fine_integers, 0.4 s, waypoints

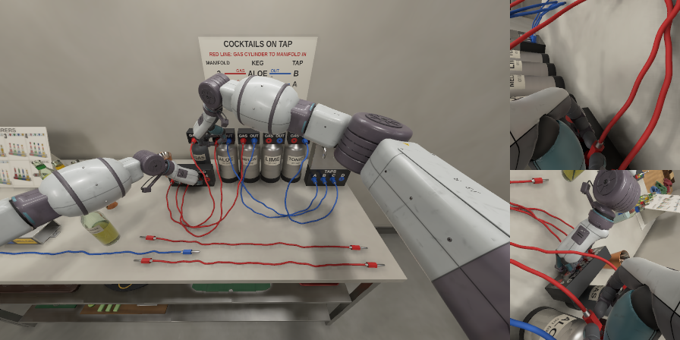R 852 166 247, 50 -27 -83, -3 95 -32, 4, tips 30 39 135, 27 73 137, 9 55 79. L 832 318 48, 67 20 -72, -2 97 25, 3, tips 29 -41 134, 28 -71 136, 9 -56 78. Base. Head 0 38. Camera 196 0 608, 79 0 -62, 0 -100 0
85166,16593,24722,-1541,25935,-4188,443,3020,3933,13491,2678,7293,13655,881,5539,7895,83209,31832,4846,957,23917,3145,266,2935,-4066,13411,2777,-7145,13597,886,-5601,7820,0,0,0,-10,6621

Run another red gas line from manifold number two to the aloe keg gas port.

83422,16274,24333,-793,26041,-2664,1472,2466,3352,13378,2578,7938,13605,880,5514,8704,83011,31756,4939,999,23867,3156,0,2661,-6061,12276,3050,-5260,12389,889,-5603,7810,23,0,-6,-3,6621
